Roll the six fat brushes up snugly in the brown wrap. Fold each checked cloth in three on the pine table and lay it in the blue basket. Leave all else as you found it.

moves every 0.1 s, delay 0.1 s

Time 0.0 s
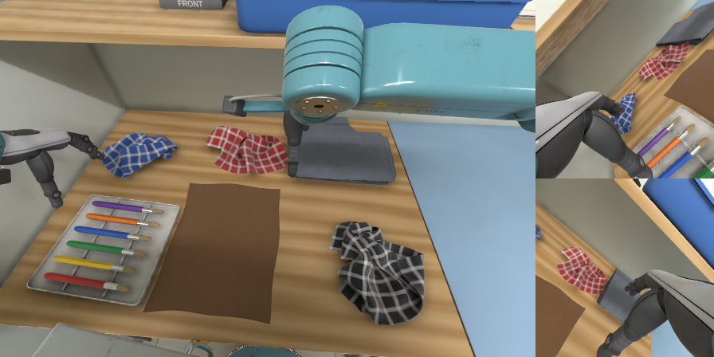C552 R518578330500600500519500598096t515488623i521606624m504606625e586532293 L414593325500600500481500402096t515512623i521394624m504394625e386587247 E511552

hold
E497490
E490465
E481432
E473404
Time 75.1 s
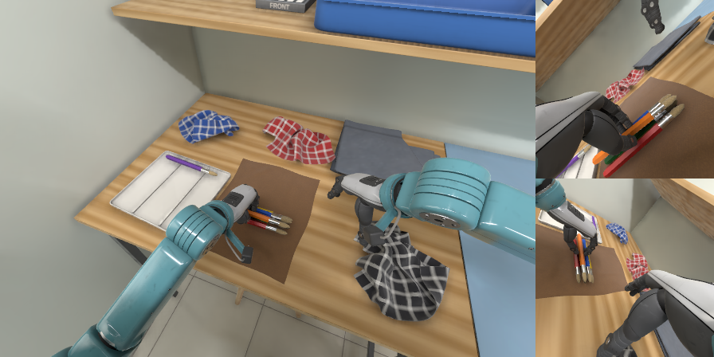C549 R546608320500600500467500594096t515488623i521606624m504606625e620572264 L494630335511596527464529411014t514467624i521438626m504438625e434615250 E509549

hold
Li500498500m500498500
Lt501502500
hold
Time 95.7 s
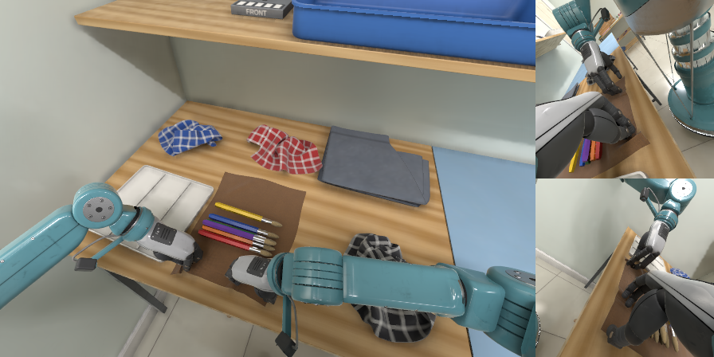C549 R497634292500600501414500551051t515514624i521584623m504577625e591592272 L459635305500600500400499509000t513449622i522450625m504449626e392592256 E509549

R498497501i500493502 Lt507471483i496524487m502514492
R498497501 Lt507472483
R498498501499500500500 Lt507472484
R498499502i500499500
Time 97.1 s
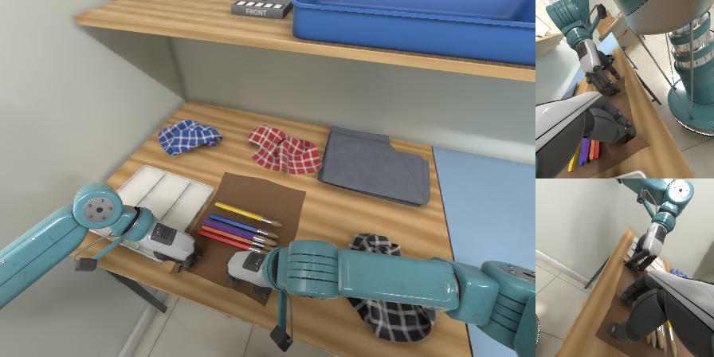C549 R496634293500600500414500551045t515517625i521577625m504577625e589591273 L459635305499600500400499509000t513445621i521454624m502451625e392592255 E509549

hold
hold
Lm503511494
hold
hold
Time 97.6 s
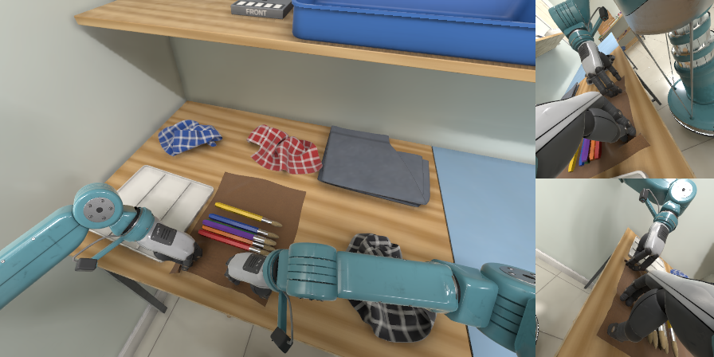C549 R496634293500600501414500551045t515517625i521577625m504577625e589592273 L459635305499600500400499509000t514445621i522454624m503451625e392592256 E509549

R500502500 Lm501512493
R500504500 L500501500t505476485
R500504500
R500504500
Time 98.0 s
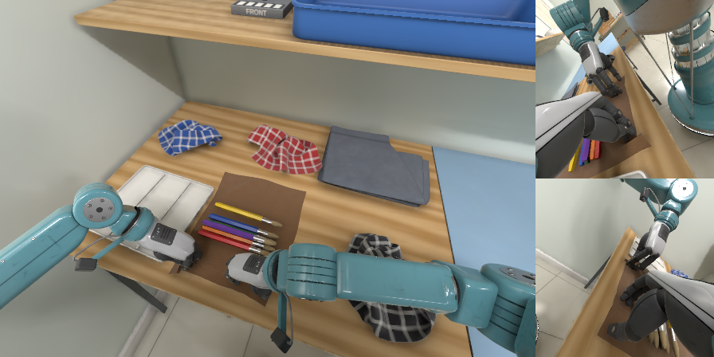C549 R496635293500600501414500551045t515517624i521577625m504577625e589592273 L459635305499600500400499509000t514444621i522453624m504451625e392592256 E509549

R500505500
R500504500t501500500
hold
hold
R501503500i501501500
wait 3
Rt500503500i500498500m500498500
R500504500t501507499i499496499
Rt501516498i499490499m500495499
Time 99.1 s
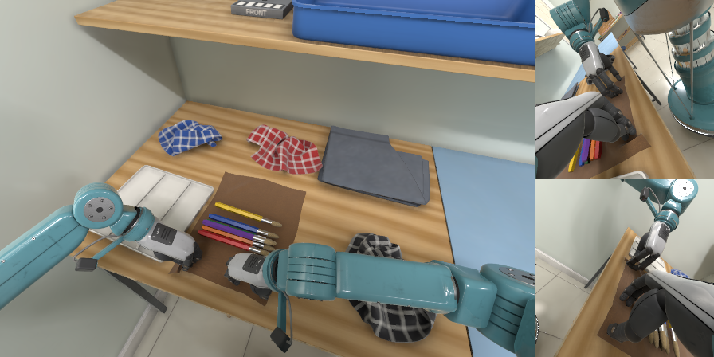C549 R496635293500600501414500551043t515517624i521575625m504576625e589592273 L459635305499600500400499509000t514444621i522453624m504451625e392592256 E509549

R500503500t502523495i499487498m500493498
R500503500t501520495i500488498m500492498
Rt501510497m500493499
R500503500t499499501i500497500m500497500
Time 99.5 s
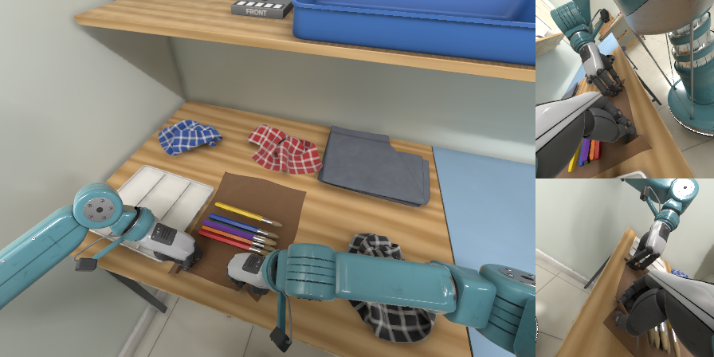C549 R496635294500600501414499551011t517539620i521564624m504566623e589592273 L460635305499600500400499509000t514444621i522453624m504451625e392592256 E509549

Rt499494503m500499501
R501504499t499492503i500500501
hold
Ri500501501m500500501
R501504500t500495502i500502501m500501501
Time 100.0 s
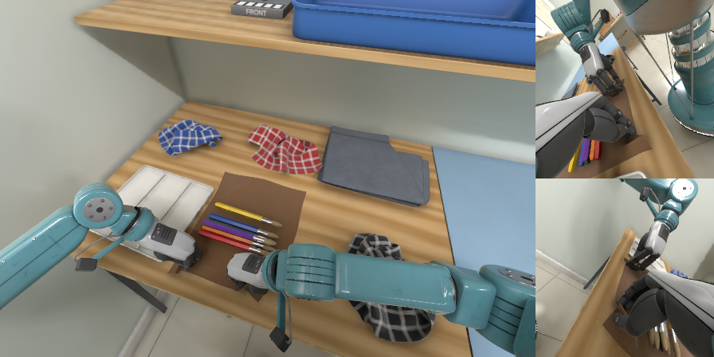C549 R495635294499600501414499551017t516533622i521564624m504566624e589592273 L459635305499600500400499509000t514444621i522453624m504451625e392592256 E509549

R500504500t500492502i500505501m500503501
Rt500490502i500506501m500504501
Rt500490502i500506501m500504501
Rt500489502i500506501m500504501
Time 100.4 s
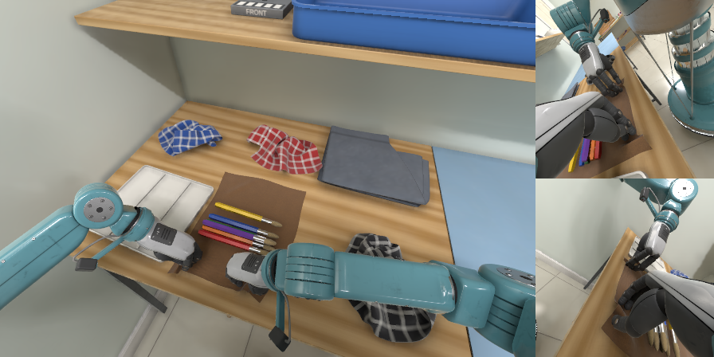C549 R495635294500600501414499551025t515529623i521568625m504569625e589592273 L459635305499600500400499509000t514444621i522453624m504451625e392592256 E509549

Rt499490501
R501504500t499490501i501504500m500503500
Ri501501500m500501500
Rt500496501
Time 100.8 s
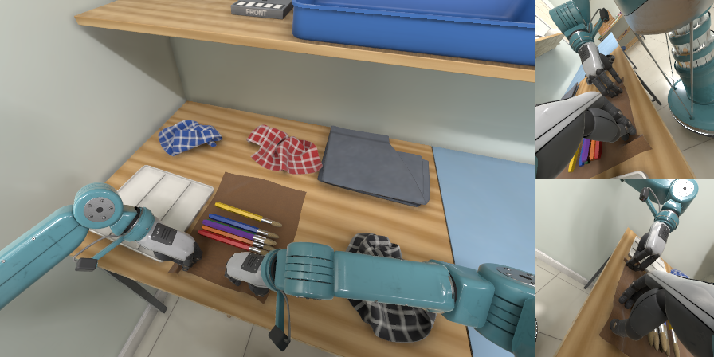C549 R495635294500600501414500551033t515523624i522571625m504571625e589592273 L459635305499600500400499509000t514444621i522453624m504451625e392592256 E509549

Rt501506499i500495499m500497499
Rt501515497i499490498m500494499
Rt502524493i499485496m500492497
R499503500t503529489i499482494m500490497
Rt502518494i499487496
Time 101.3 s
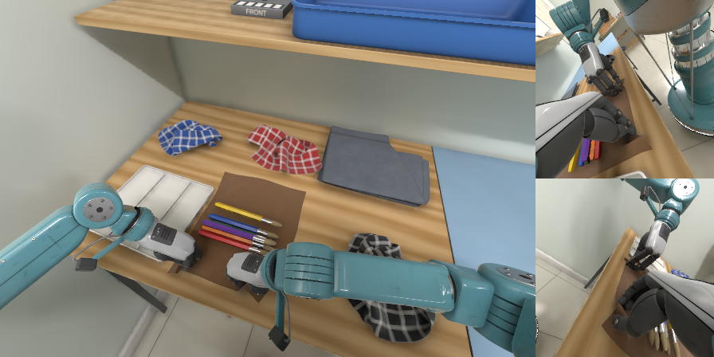C549 R495635294500600501414500551007t516541620i521561623m504564623e588592273 L459635305499600500400499509000t514444621i522453624m504451625e392592256 E509549

R500502500t501504500i500494499m500497500
R501503500t500497502i500497500m500500501
Rt500494503i500498501m500501502
R501504500t500493503i500500501
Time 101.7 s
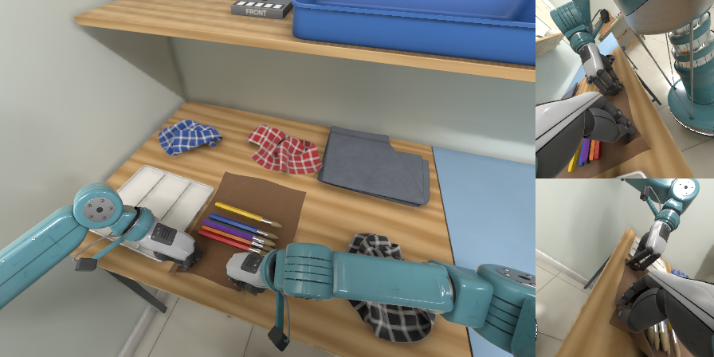C549 R495635294500600501414499551000t516545619i521558623m504560623e588592273 L459635305499600500400499509000t514444621i522453624m504451625e392592256 E509549

Rt500494503i500501501
Rt499496502m500500501
R501504500t499495501i500503501m500501501
Rt499491502i500505501m500503501
Rt499489502i501507502m500505501
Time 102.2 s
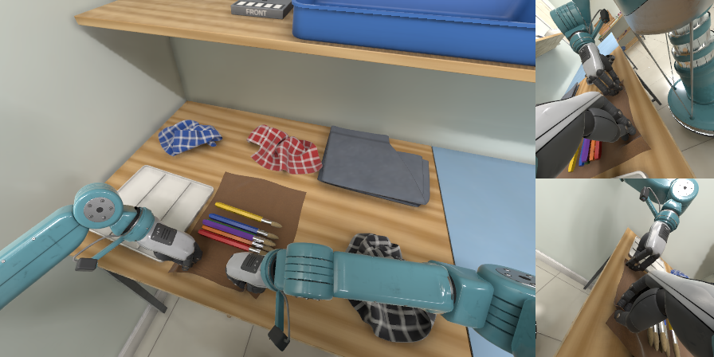C549 R495635294500600501414499551006t516539622i521558624m504560624e588592273 L459635305499600500400499509000t514444621i522453624m504451625e392592256 E509549

Rt499490502i501507502
Rt500490502i501507501m500505501
R500504500t500494502i500504501m500502501
Rt500496502
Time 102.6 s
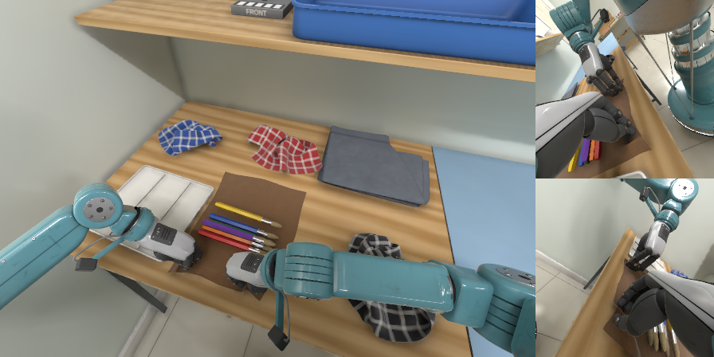C549 R495635294500600501414499551017t515532623i521564625m504565625e588592273 L459635305499600500400499509000t514444621i522453624m504451625e392592256 E509549

Rt501503500i500497500m500499500
R501504500t501509498i500493499m500497499
Rt502515495i499489497m500494498
R500503501t502518494i499489496m500493498
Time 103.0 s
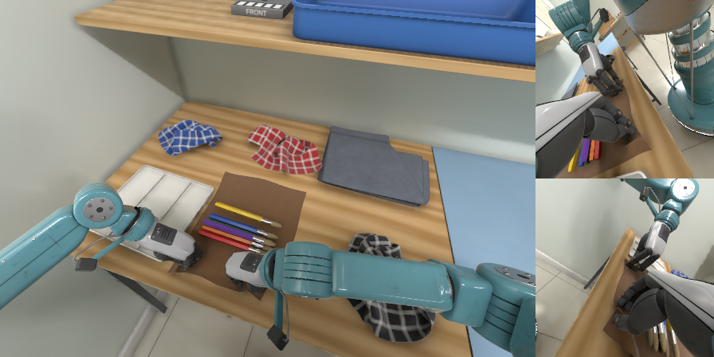C549 R495635294500600501414500551010t515537623i521560624m504563625e588592273 L459635305499600500400499509000t514444621i522453624m504451625e392592256 E509549

R500503500t502515494i499490496m500494498
R500503500t502514494i500489496m500495498
R500503501t502513495
Rt501511496i500490497m500498500
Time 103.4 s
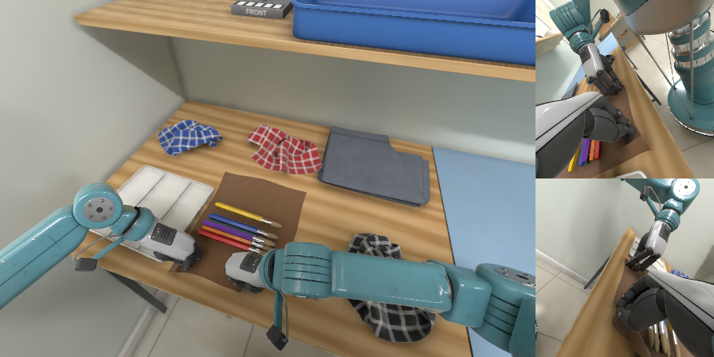C549 R494635294500600501414499551000t516544621i521556623m504556622e588592273 L459635305499600500400499509000t514444621i522453624m504451625e392592256 E509549

R500504500t501513495i499489497m500497500
R500504500
R500504500t502516493i499487495m500496499
R500504501t502518492i499486494m500495498
Rt503521490i499484493m500494498
R500503501t504526486i499481491m501493497
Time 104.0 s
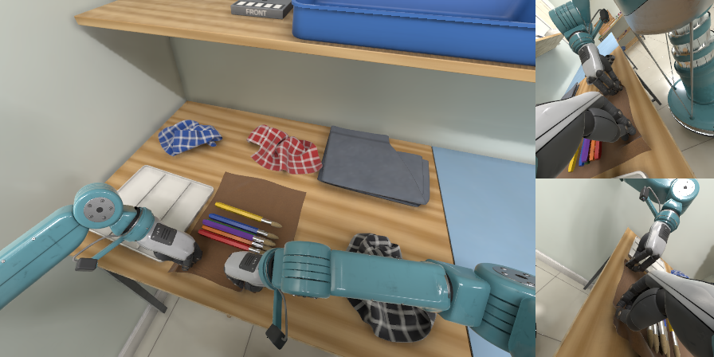C549 R494635294500600501414499550000t515544621i519556624m504554623e588592273 L459635305499600500400499509000t514444621i522453624m504451625e392592256 E509549

R500503501t504527486i500480491
Ri499479490m501493496
R500504499
R500504500t504526485
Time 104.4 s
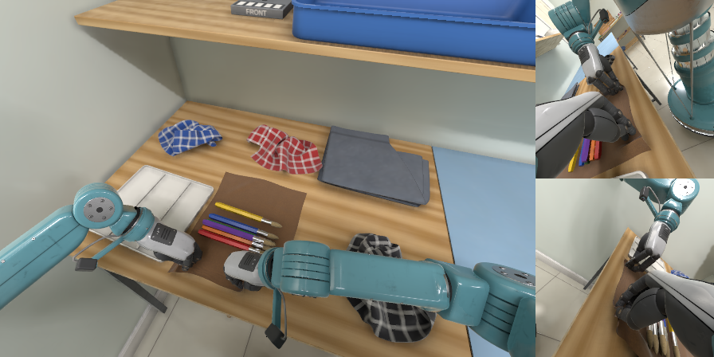C549 R494635294500600501414499550000t516545621i521555624m505553623e587592274 L459635305499600500400499509000t514444621i522453624m504451625e392592256 E509549

Ri498479490m500493497
hold
hold
Rt504527485i497479490m500492496
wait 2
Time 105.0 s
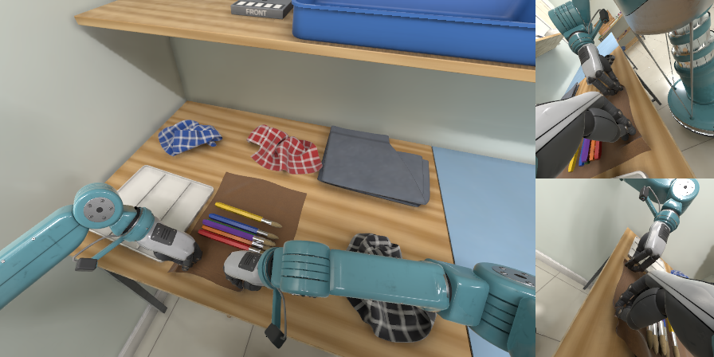C549 R494635294500600501414499550000t516545622i522555625m503552623e587592274 L459635305499600500400499509000t514444621i522453624m504451625e392592256 E509549

Ri497478490
hold
Rt504528485
hold
Ri498478489
Rt504529484m502492496
hold
Rm501492496
hold
